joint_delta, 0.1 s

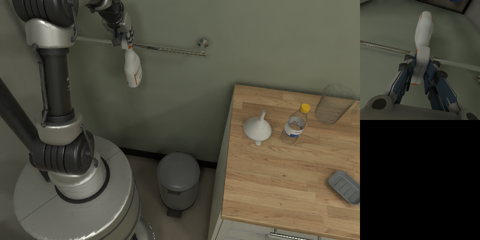R joints -40 22 108 0 25 2, 453 357 293, 33 27 -90, -62 78 1, 23. Torso joints 221. Camera 0 -473 1069, 38 43 -82, 75 -66 0

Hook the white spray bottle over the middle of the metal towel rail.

R499503530489433516490
